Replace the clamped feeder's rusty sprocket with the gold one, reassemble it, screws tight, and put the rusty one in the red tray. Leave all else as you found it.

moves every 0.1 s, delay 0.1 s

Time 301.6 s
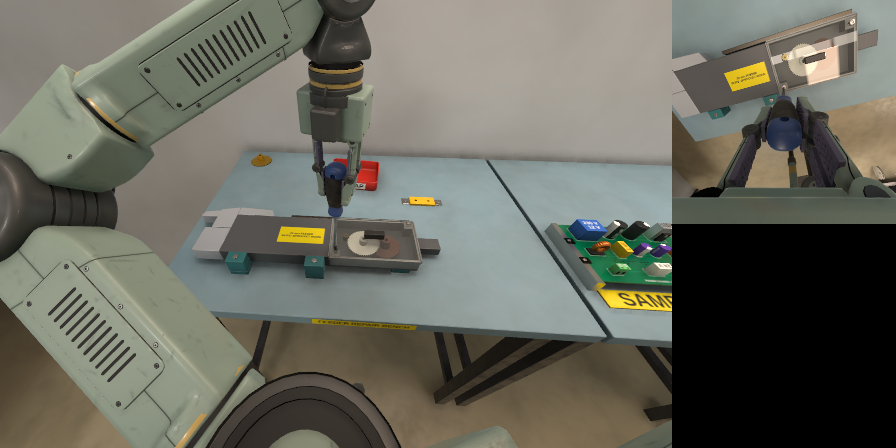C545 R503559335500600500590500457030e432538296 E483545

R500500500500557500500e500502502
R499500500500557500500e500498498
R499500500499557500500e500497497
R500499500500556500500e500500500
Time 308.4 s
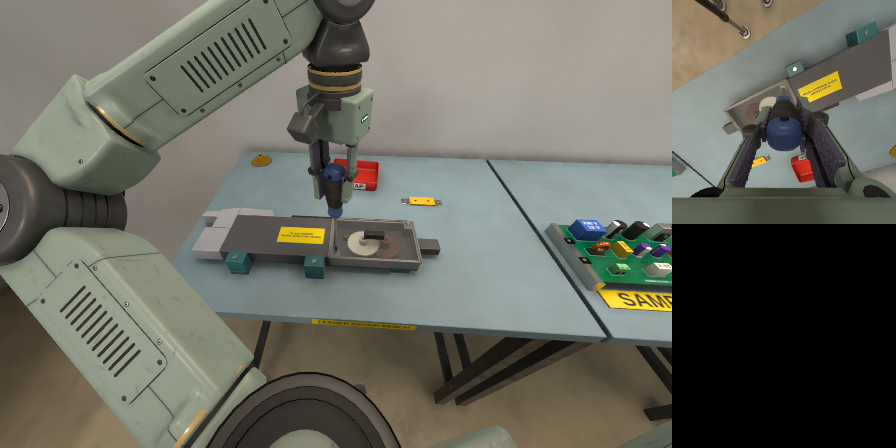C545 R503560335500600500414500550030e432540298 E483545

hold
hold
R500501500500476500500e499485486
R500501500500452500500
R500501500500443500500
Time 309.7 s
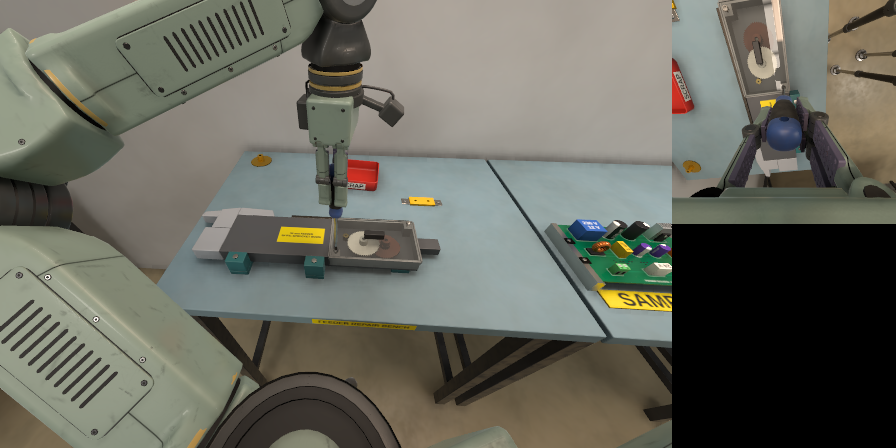C545 R503560335500600500490500400030e432529288 E483545

R499501500500442500500e500501500
R499501500500441500500e500499499
R500501500500443501500e500501502
R500501500500444501500e501501502
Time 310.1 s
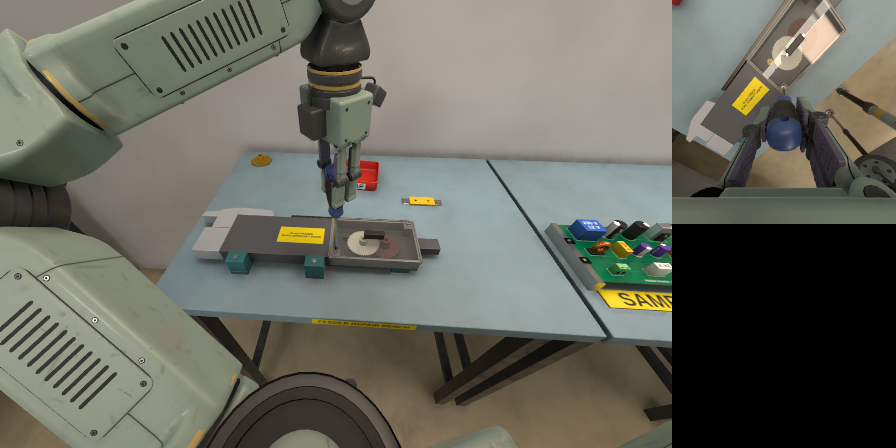C545 R503560335501600500570500429030e432529288 E483545

R500501500500442501500e501498499
R499501500500442500500e500501501
R499501500499442500500e500501502
R500501501499442501500e501498500
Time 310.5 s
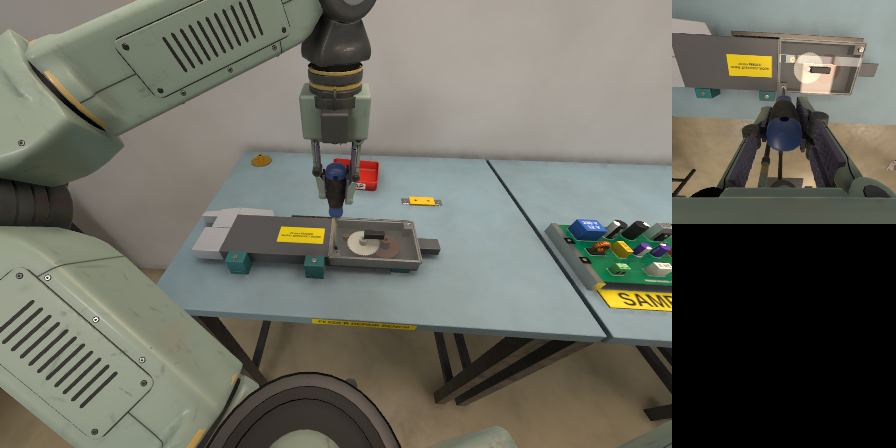C545 R503560335501600501600499508030e432529288 E483545

R500501500499442501500e502497499
R500501500500443501500e500501501
R499501500500446500500e500503503
R499499500499468500500
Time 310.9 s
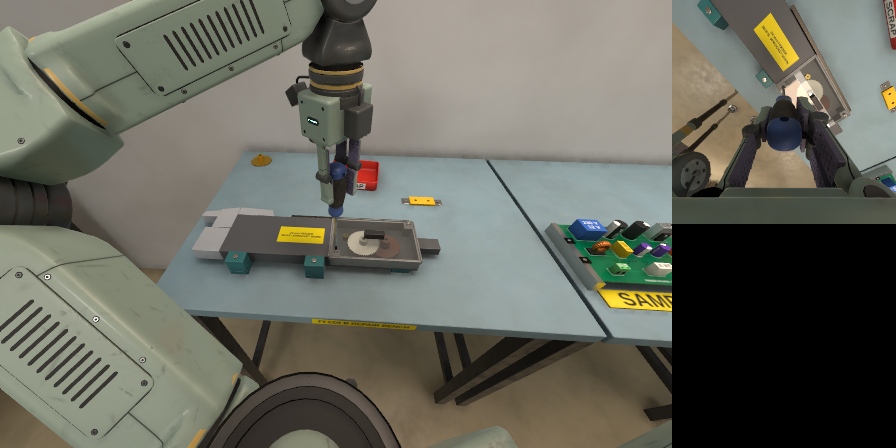C545 R504560335500600501558499582030e432529288 E483545

R500498500499496501500e501503505
R500497499500525501500
R500498499499547500500e499519520
R500500500499555500500
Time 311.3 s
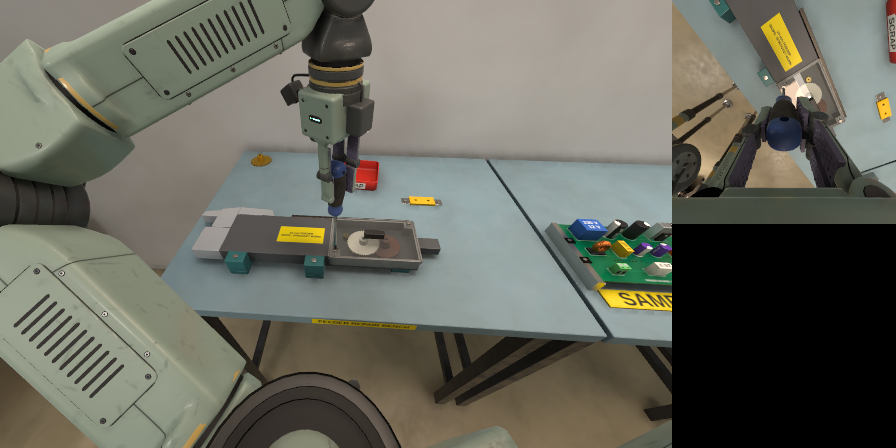C545 R503559335500600500565500576030e432532291 E483545

R500500500500557500500e500515515
R500500500500557500500e500502502
R500500500500556500500e500497497
R500500500500557500500e500499498
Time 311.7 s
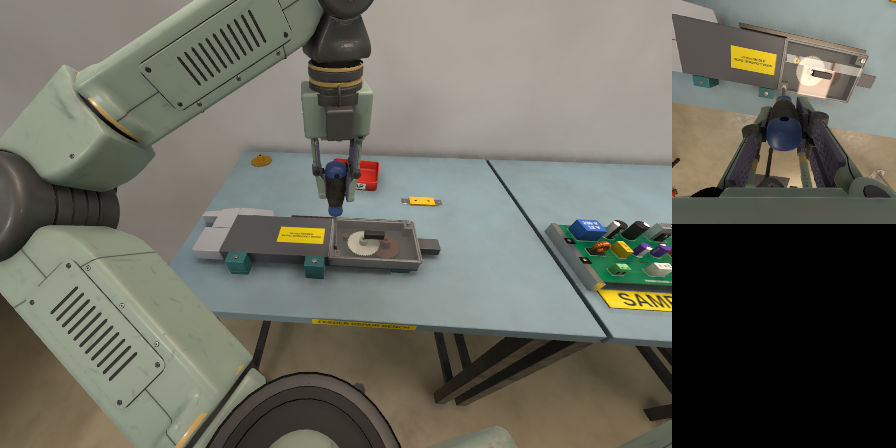C545 R503559335500600500600500499030e432538297 E483545

R500500500500556500500e500500500
R500500500500557500500e500500500
R499500500500557500500e500500500
R499500500500557500500e500501501
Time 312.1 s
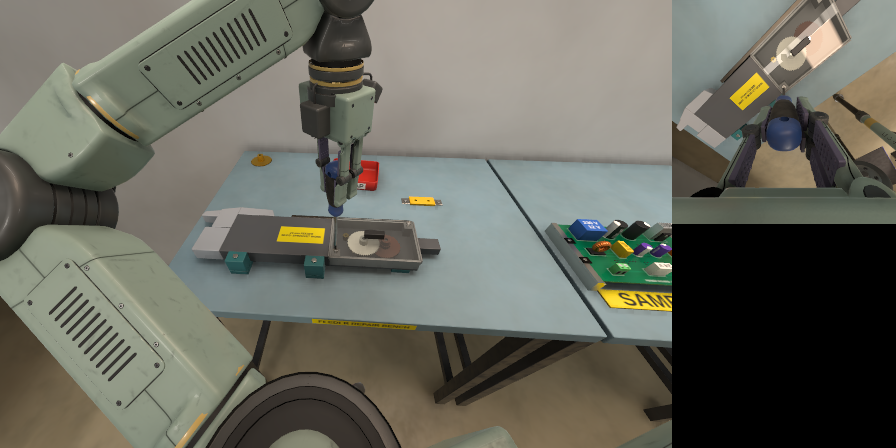C545 R503559335500600500565500424030e432538296 E483545

R499499500500557500500e500498498
R500500500500556500500e500497498
R500500500500557500500e500500500
R500500500500557500500e500502502
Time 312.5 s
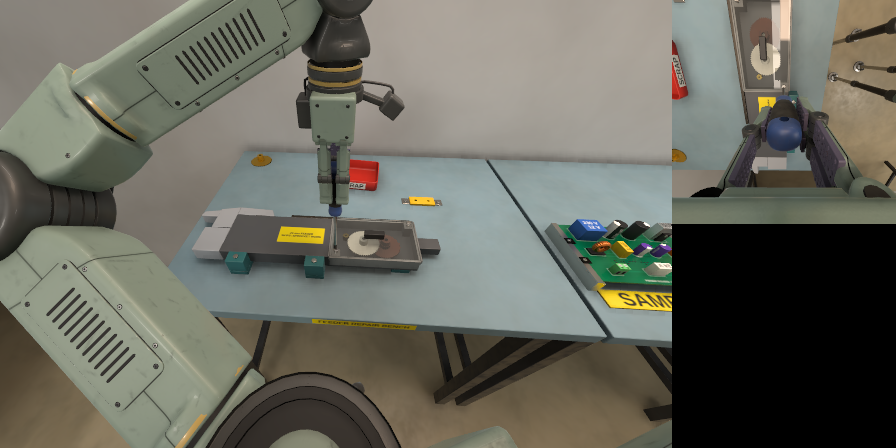C545 R503559335500600500483500402030e432538296 E483545

R500500500500556500500e501502502
R500499500500557500500e500501501
R500499500500557500500e501499501
R500500500500558500500e500499500
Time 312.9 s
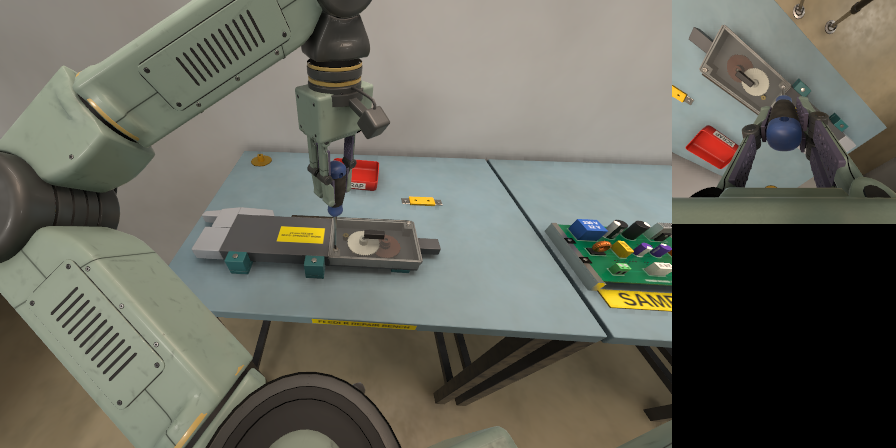C545 R503559335500600500414500449030e432538297 E483545

R500500500500557500500e500498498
R500500501500557500500e501497498
R500500501500553500500e501505505
R500502500500533500500
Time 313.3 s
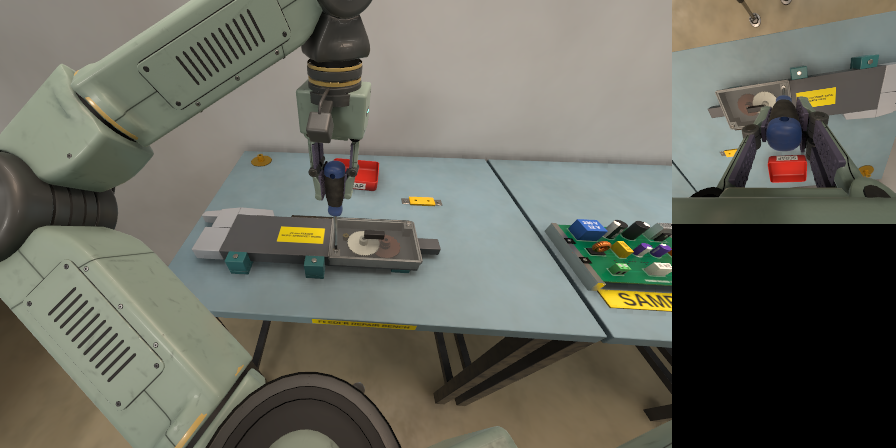C545 R503559335500600500405500532030e432538296 E483545

R501503500500512500500
R501502500
hold
hold
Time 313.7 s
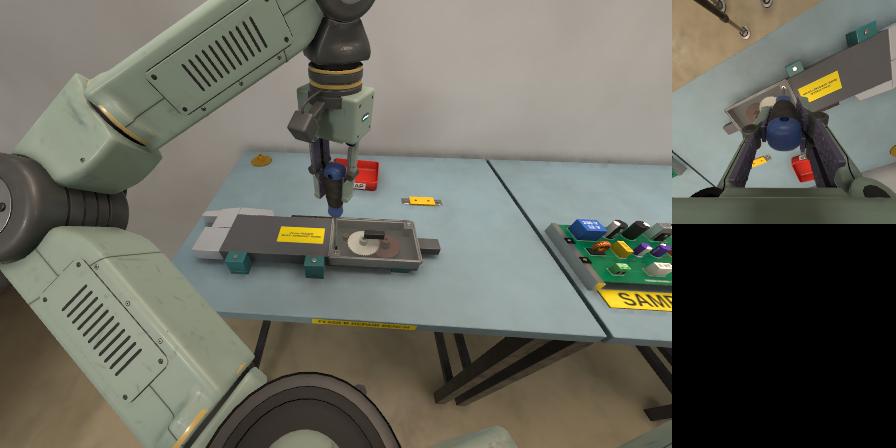C545 R503560335500600500414500551030e432540299 E483545

R499501500500475500500
R499501500500451500500e499472473
R500501499500442500500
R500501500500443500500e502481482
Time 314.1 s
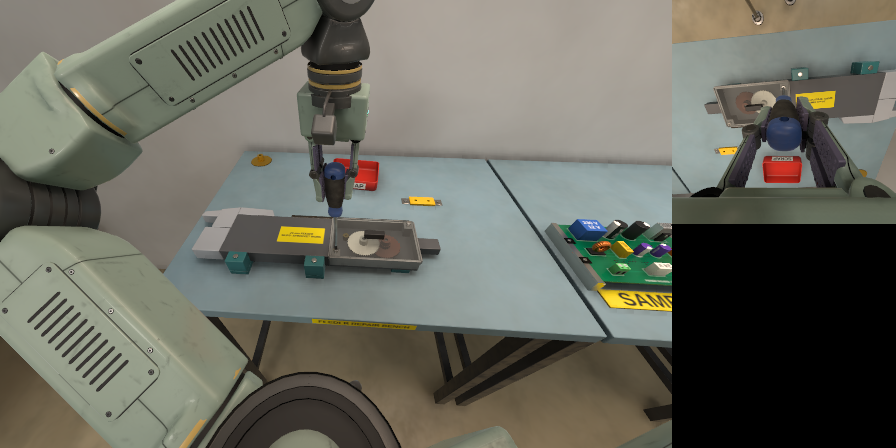C545 R503560335500600500400500506030e432534293 E483545

R500501500500442500500e501493494
R500501500500443500500e500499499
R500501500500442500500e500500500
R500501500500443500500e500502502
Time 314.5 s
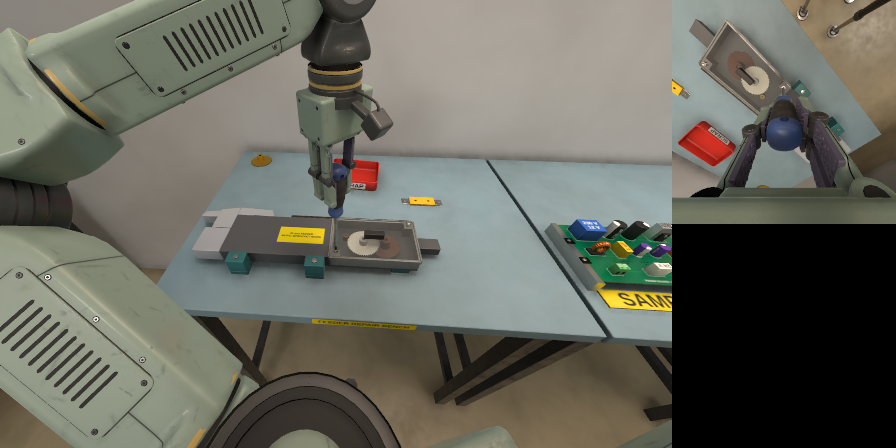C545 R503560335500600500432500427030e432529288 E483545

R500501500500443500500e500502502
R499501500500442500500e500501500
R499501500500442500500e500499499
R500501500500444501500e500501502
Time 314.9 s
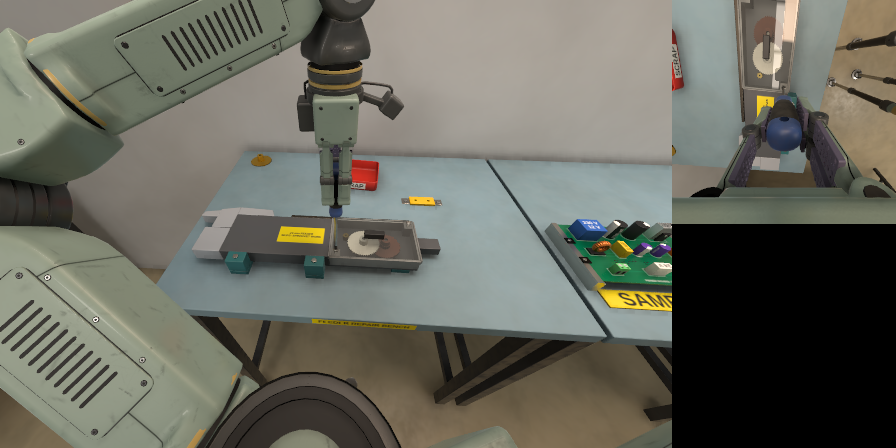C545 R503560335501600500513500401030e432529288 E483545

R500501500500443501500e501501502
R500501500500442501500e501498499
R499501500500442500500e500501501
R499501500500442500500e500501502
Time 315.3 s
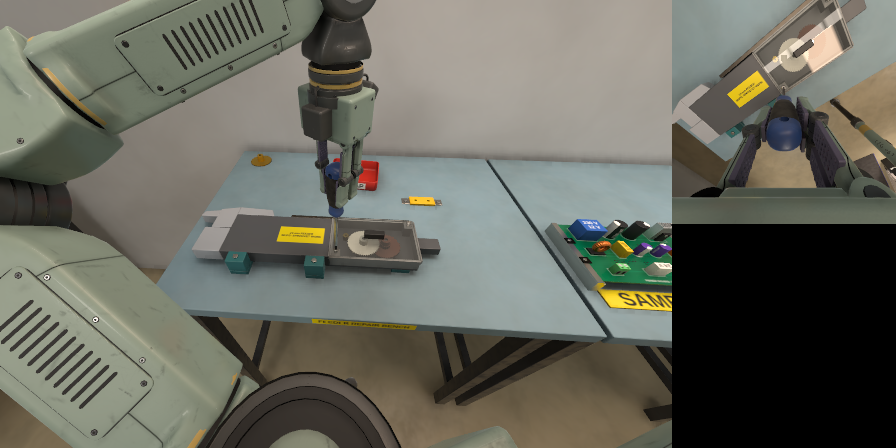C545 R504560335500600500584500446030e432529288 E483545

R500501501499442501500e501498500
R500501501499443501500e501500502
R500501500500444501500e500502502
R499501500500442501500e500500500
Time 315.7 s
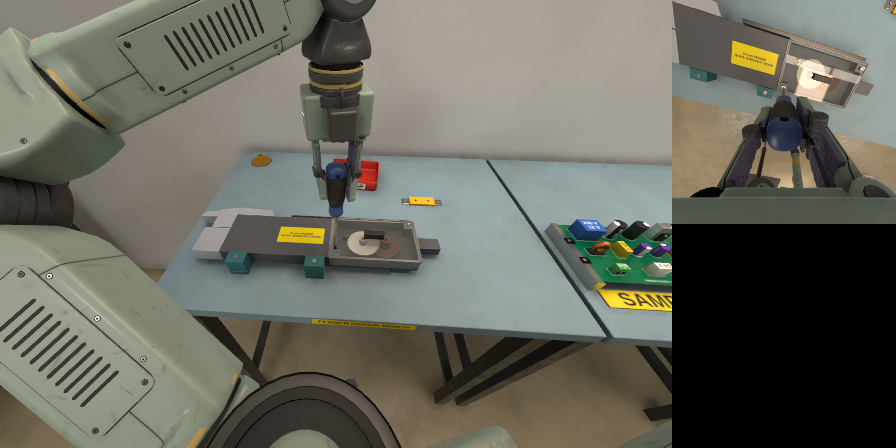C545 R503560335500600500596500529030e432529288 E483545

R499501500500441500500e501498499
R500501500499447500500e500501501
R500499500499470501500e501503505
R500498500499496501500
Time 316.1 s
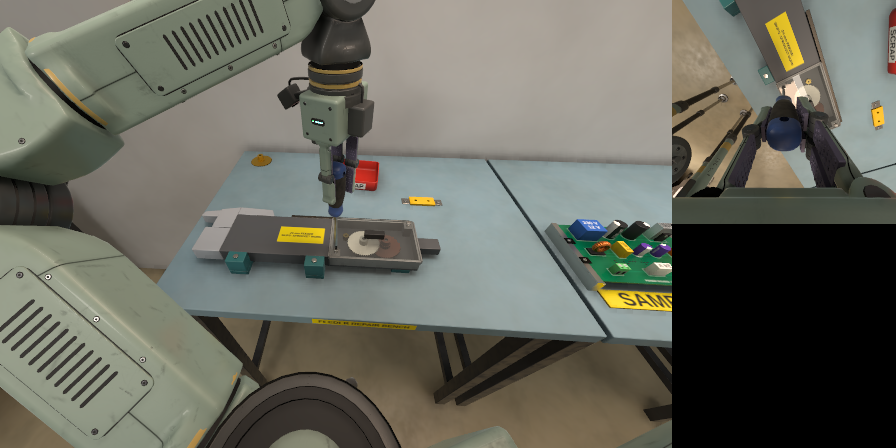C545 R504559335500600500545500589030e432529288 E483545

R500498499499525500500
R500498499500547500500e499519519
R500500500500555500500e499518517
R500500500500557500500e500511511
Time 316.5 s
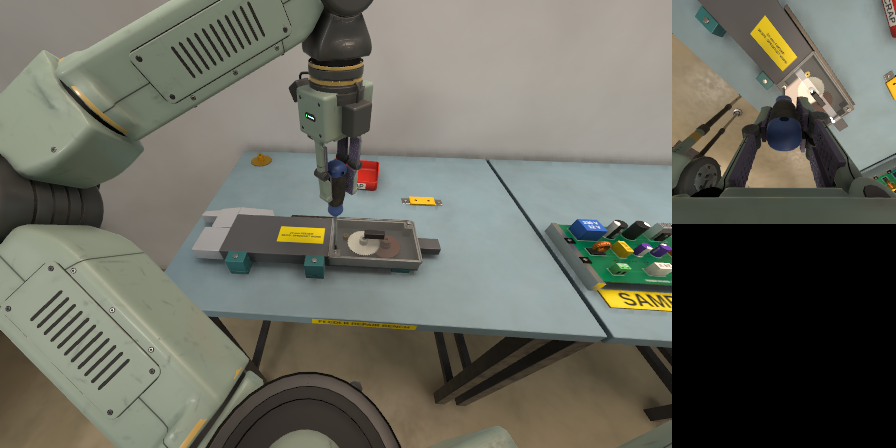C545 R503559335500600500580500560030e432534293 E483545

R500500500500556500500e501504505
R500500500500556500500e500502502
R500500500500558500500e500501501
R500499500500557500500e500500500
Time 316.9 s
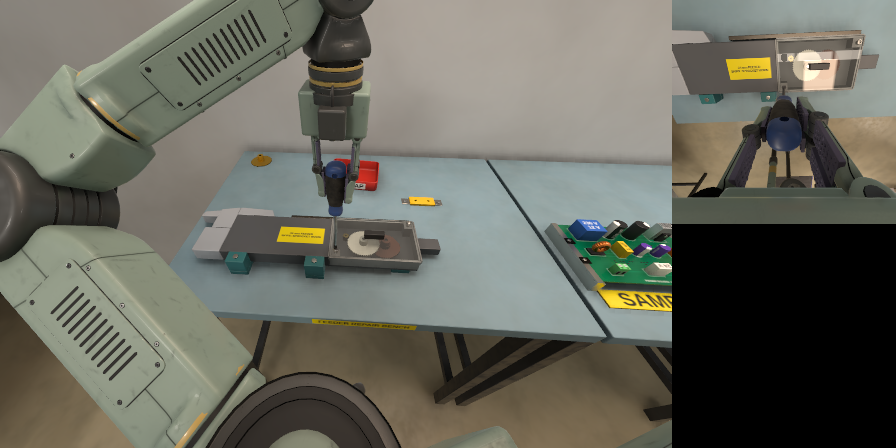C545 R503559335500600500598500478030e432538297 E483545

R499499500500557500500e500500499
R499500500500557500500e500497497
R500500499500557500500e500497497
R500500499500557500500e500499500
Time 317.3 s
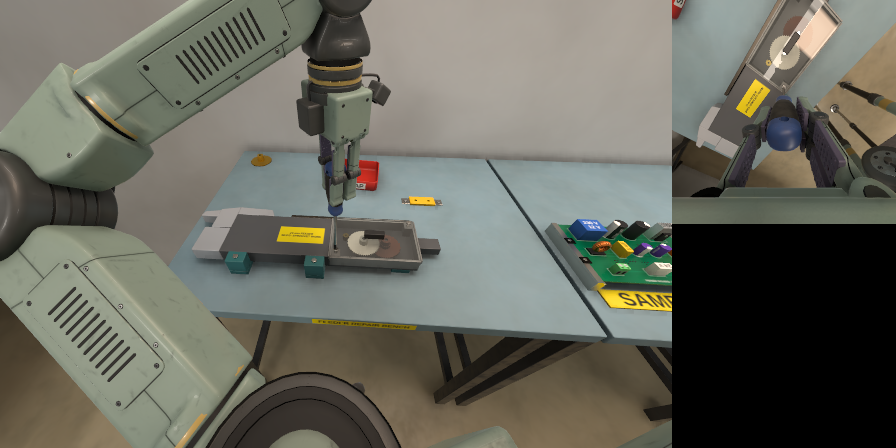C545 R503559335500600500546500411030e432538296 E483545

R500500500500556500500e500501501
R500500501500557500500e500502502
R500500501500557500500e501503503
R500499500500556500500e500498499
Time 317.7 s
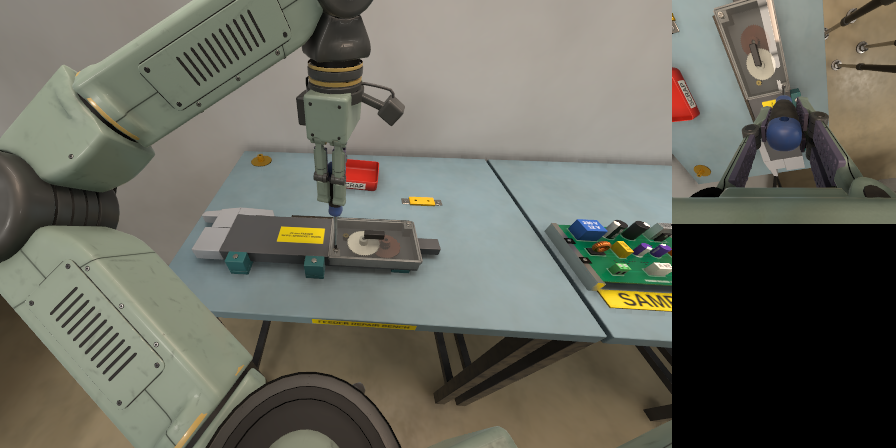C545 R503559335500600500462500407030e432538296 E483545

R500499500500557500500e500497498
R500500500500556500500e501499500
R500500500500557500500e500502501
R500500500500558500500e500500500
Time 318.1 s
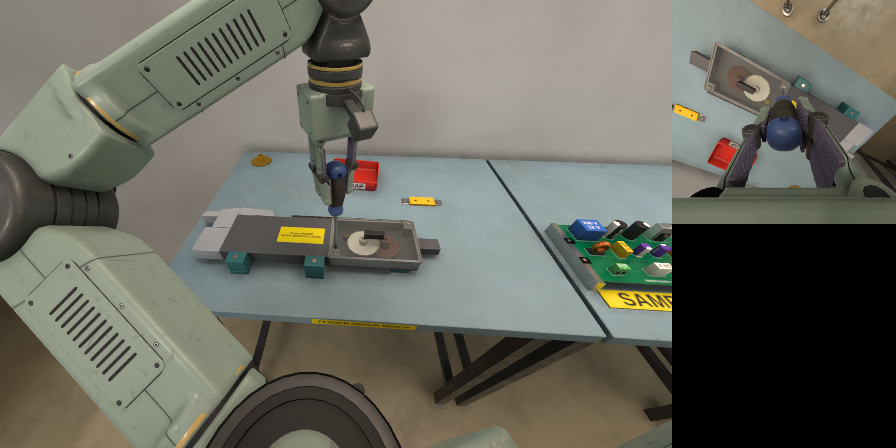C545 R503559335500600500405500469030e432538296 E483545

R500500500500558500500e500499500
R500500500500552500500e501506506
R500502500500533500500
R500503500500511500500
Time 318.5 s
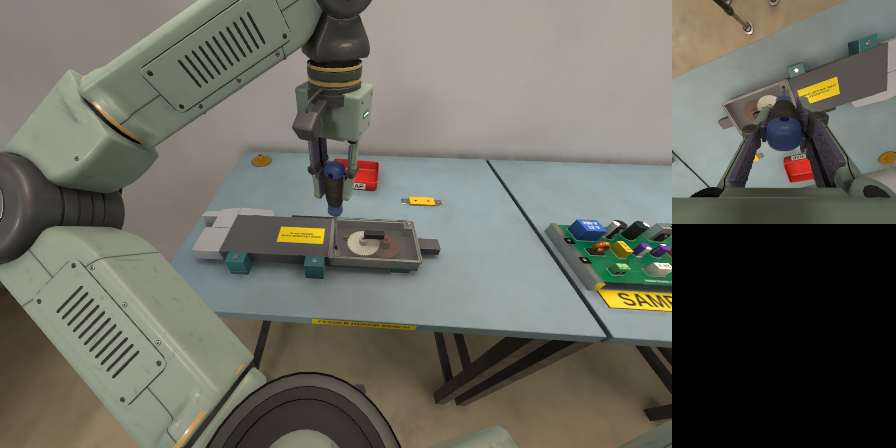C545 R503559335500600500411500546030e432539298 E483545

R500502500
hold
hold
R500501500500476500500
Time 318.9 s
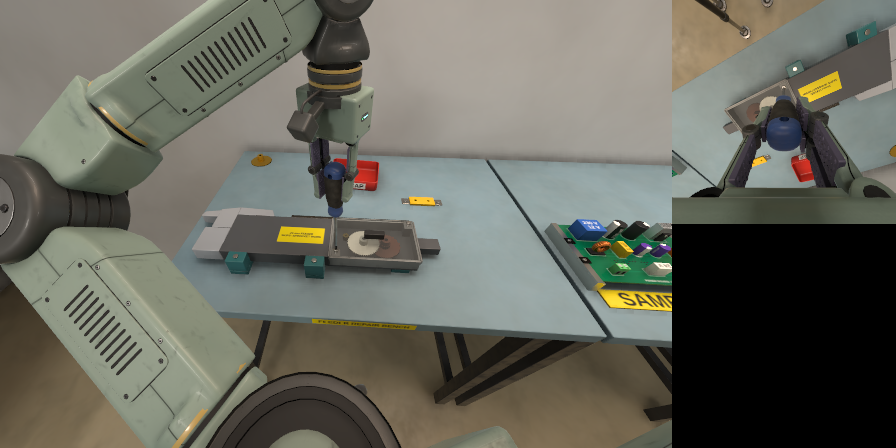C545 R503560335500600500414500550030e432541299 E483545

R500501500500451500500e500471474
R500501500500442500500
R500501500500442500500e503477479
R500501500500444501500e502491492
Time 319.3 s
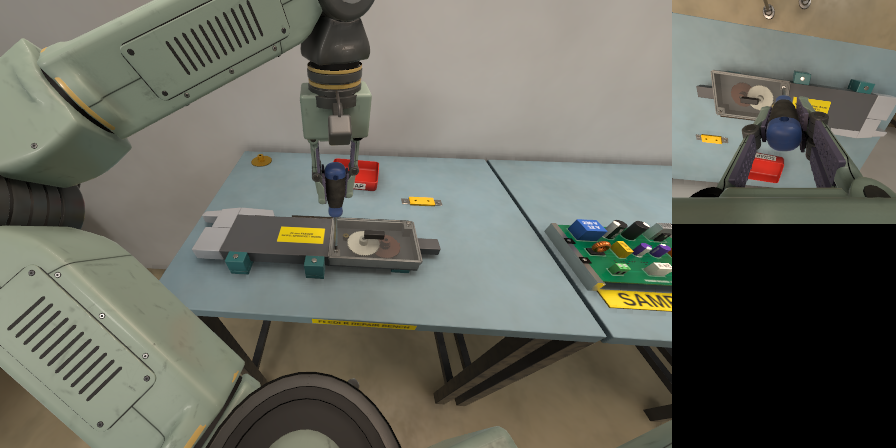C545 R503560335500600500401500483030e432531290 E483545

R500501500500443500500e500500500
R499501500500442500500e499503502
R499501500500442500500e500500500
R500501500500442500500e500502502
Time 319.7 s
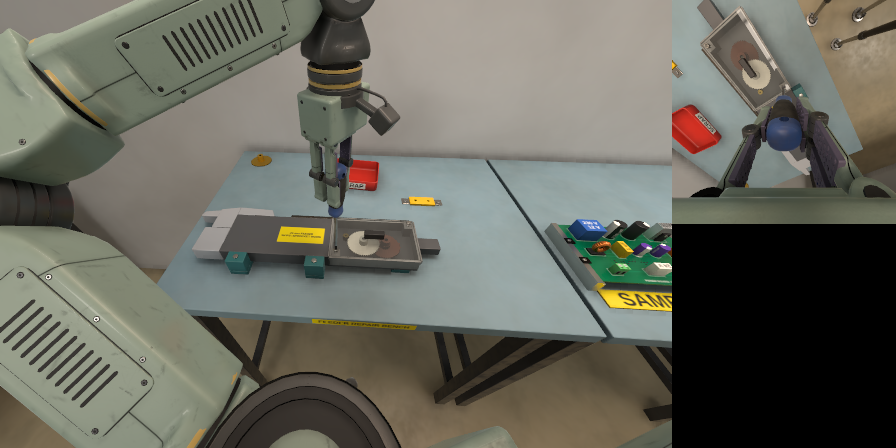C545 R503559335500600500450500413030e432529288 E483545

R500501500500443501500e500502502
R500501500500443501500e501499500
R500501500500443500500e501497498
R500501500500443500500e500501501
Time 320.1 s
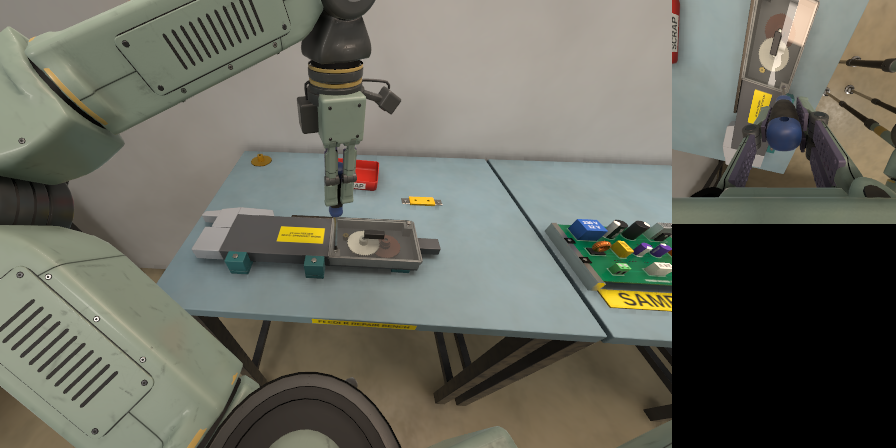C545 R503559335500600500535500406030e432529288 E483545

R500501500500444500500e500501502
R500501500500442500500e500499499
R500501500500442500500e500501501
R499501500500442500500e500502502
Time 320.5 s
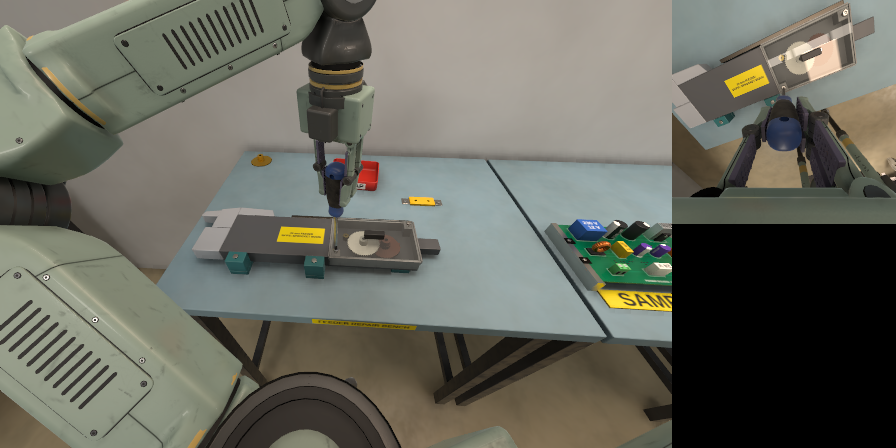C545 R504559335500600500594500467030e432529288 E483545

R499501501499443500500e501499500
R500501501499442500500e501500501
R500501500500442501500e501501503
R500501500500442501500e500501502
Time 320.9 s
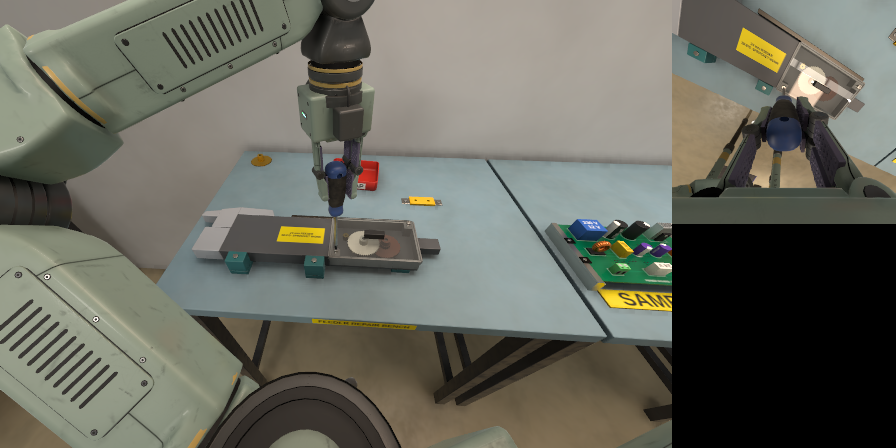C545 R503559335500600500586500551030e432529288 E483545

R499501500500443500500e500500500
R499501500500442500500e500499499
R500501500500447500500e502492493
R500501500499467500500
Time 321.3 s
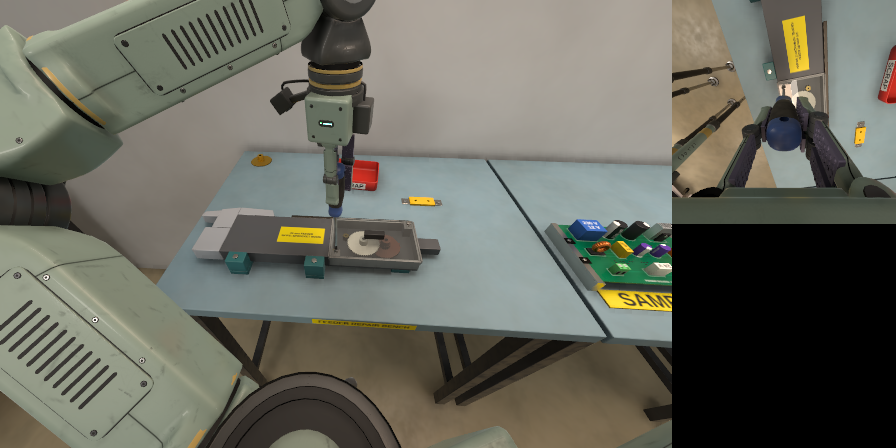C545 R503560335500600500517500599030e432529288 E483545

hold
hold
hold
R500491500
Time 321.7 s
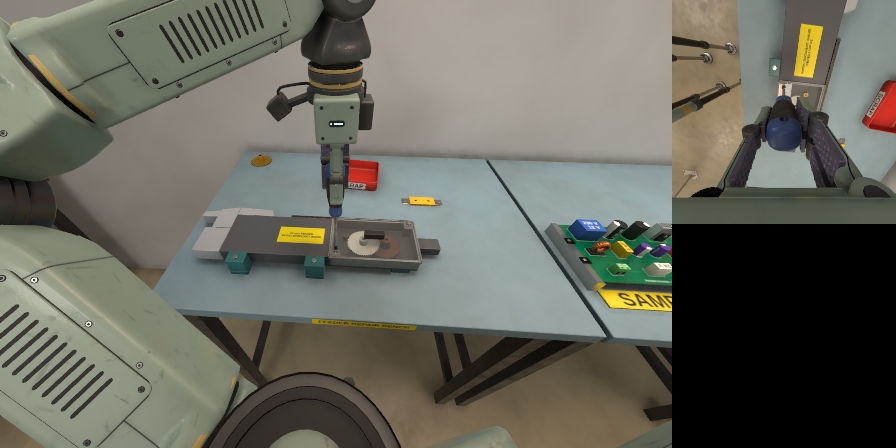C545 R503559335500600500497500600030e433526285 E483545

R500483503500501501500
R501484519500502503500e514495516
R502492538500504506500e521500532
R502500550500505508500e526502538
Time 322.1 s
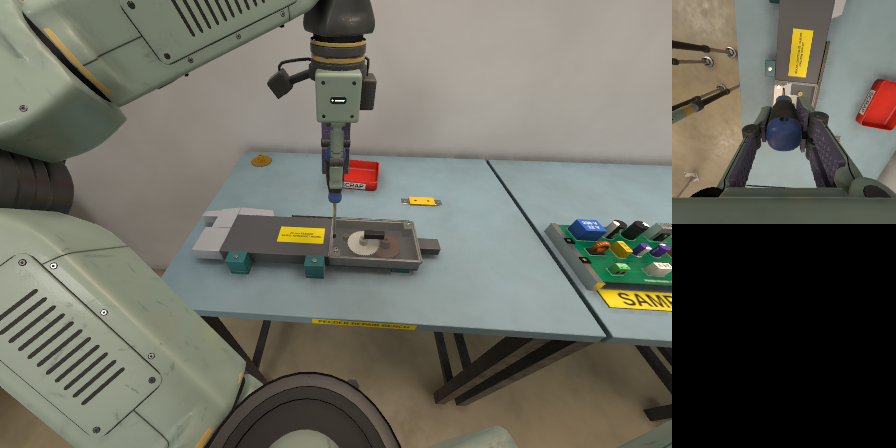C545 R504554341497600500499500600030e436524288 E483545

R502504555501506508500e529503538
R503506554502507508500e530504534
R503507556502507508500e533504532
R503507555502506509500e535504530
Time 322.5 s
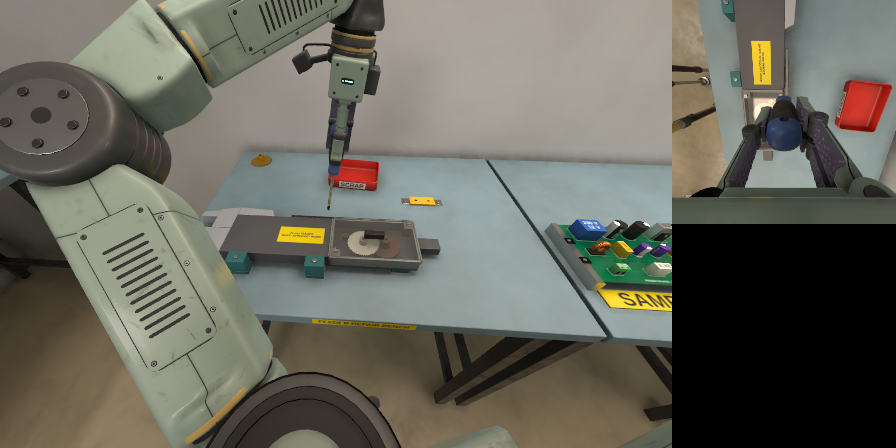C545 R505556364485599500508501600030e449525305 E483545

R503509552502506510500
R507517539503505511500
R512524525503503512500
R513525511503502511500
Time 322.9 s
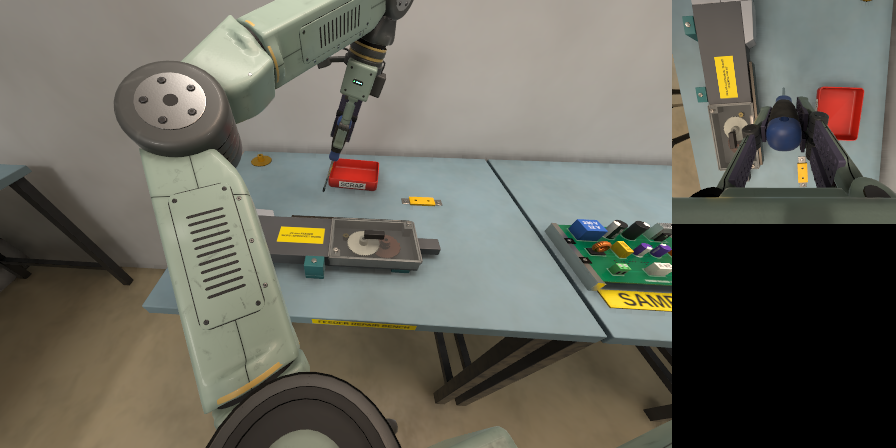C545 R507562383470595503514501599030e465528317 E483545

R513524502502501510500
R512525499502501509500
R513525498501500508500
R516523497
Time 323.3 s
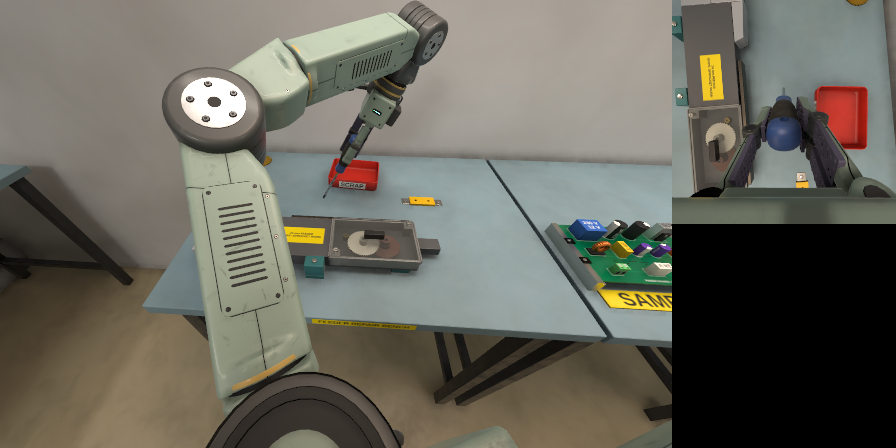C545 R513573385456590507516500599030e471530321 E483545

R521522496500500499500
R525522496499500493500
R527526496498500487500
R525529497497500484500
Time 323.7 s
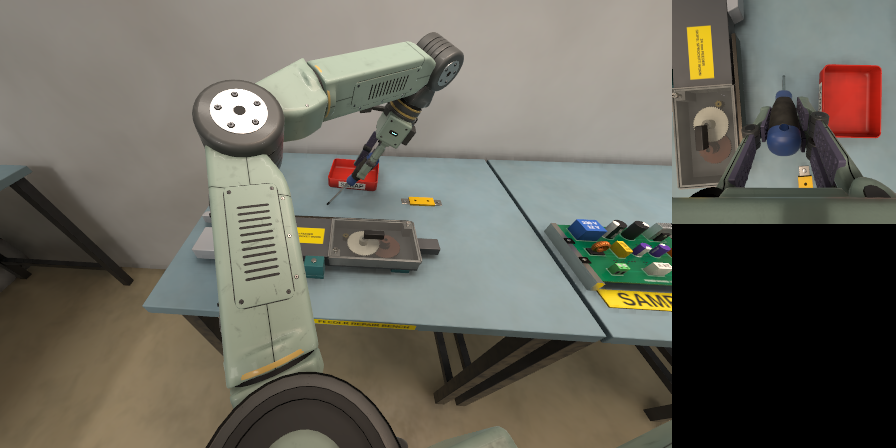C545 R523582383459591506515500599031e475534325 E483545

R523530497498500484500
R521531496498500484500
R518532497497500485500
R514532498497500485500
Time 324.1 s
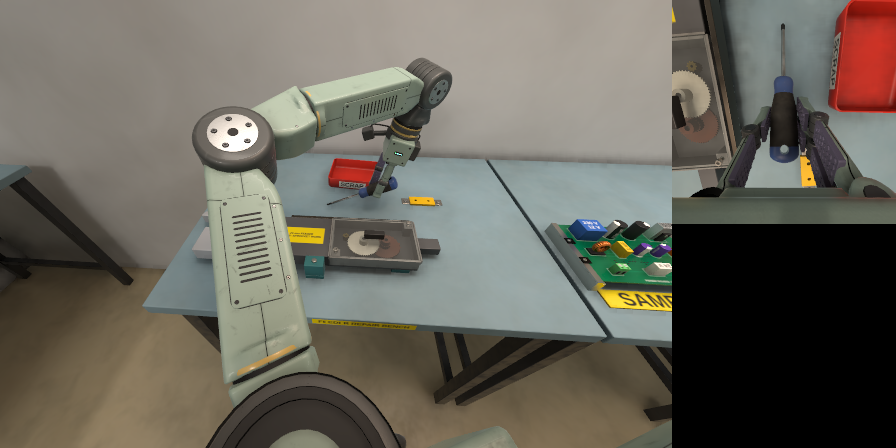C545 R532595381480598503515500599031e471542328 E483545

R511532498498500486500
R507524499499500489500e483524501
R504516500499500492500
R502508500
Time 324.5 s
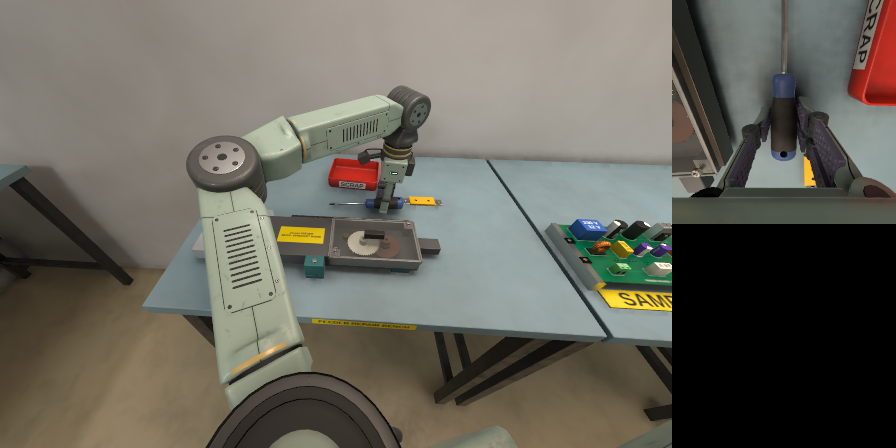C545 R536607381497600500515500599031e465552329 E483545

R500503500
hold
hold
R500501501500500498520
hold
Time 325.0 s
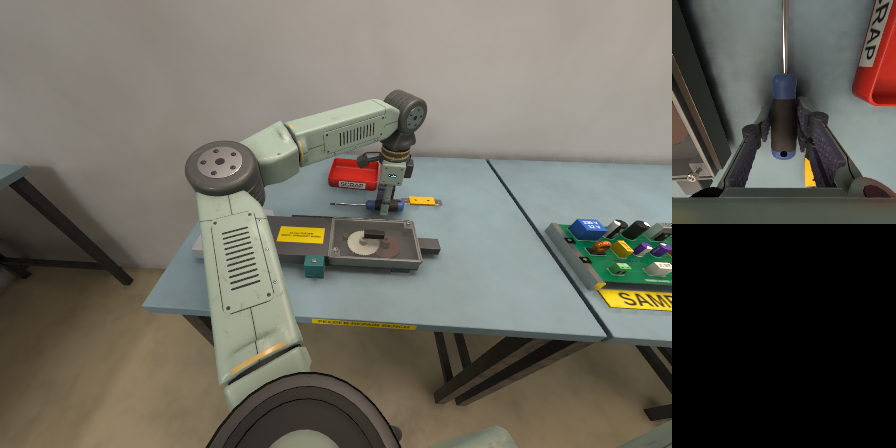C545 R537608381498600500516500599030e463554329 E483545

hold
hold
hold
hold
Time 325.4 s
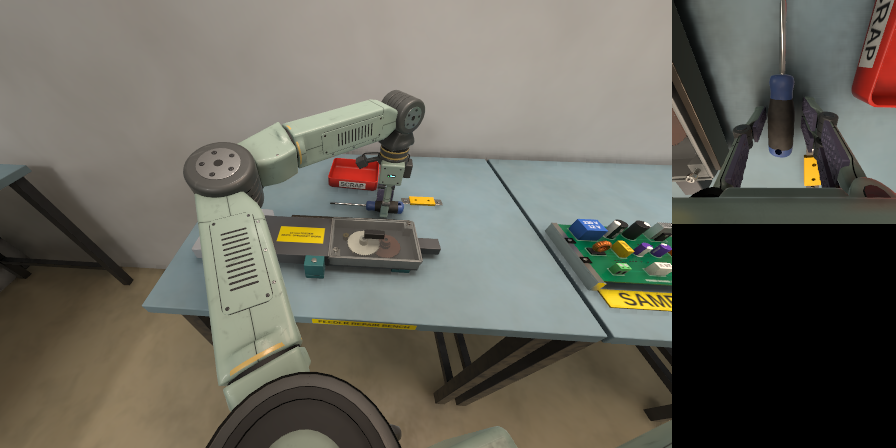C545 R537609381500600500515500599050e463554329 E483545

R500494500
R500483499
R500470499500501501500
R500461499500502501500
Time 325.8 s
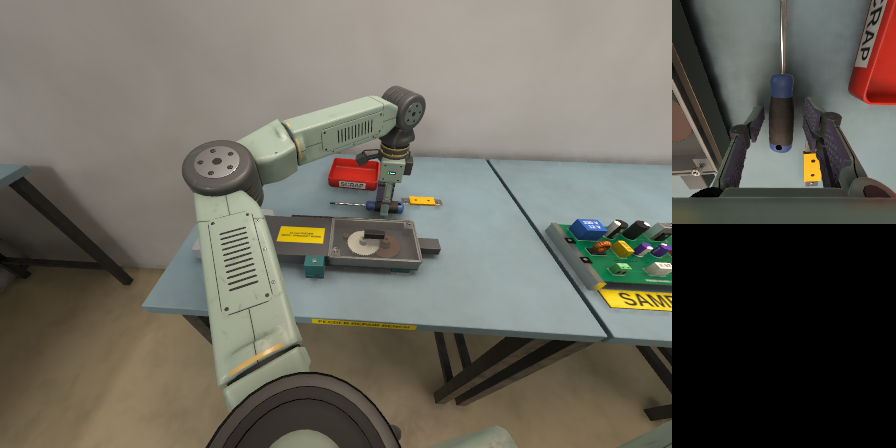C545 R537605381500600500515500599050e463553329 E483545

R497463491504511501500
R492474477511526503500
R488483466515537505500
R487491462516542507500e461496475
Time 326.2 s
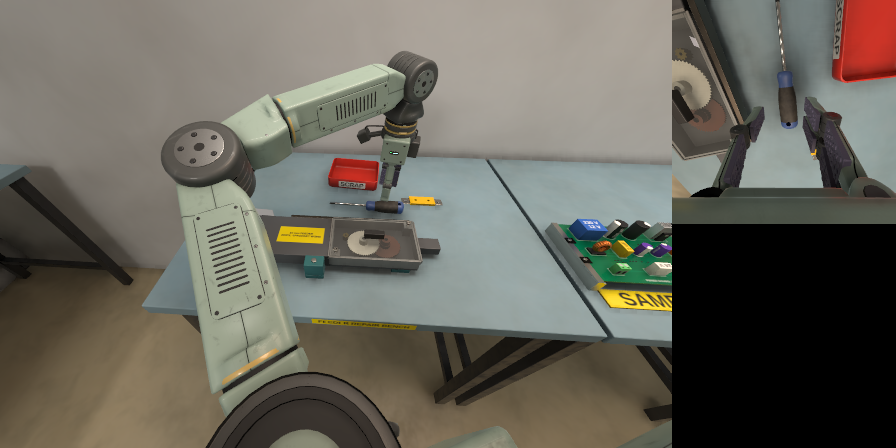C545 R535591376498600508535493594050e460545324 E483545

R488495463516543509500e464501476
R488496462517543512500e466500474
R487495462517541514500e470499474
R488495463516538516500e474500475
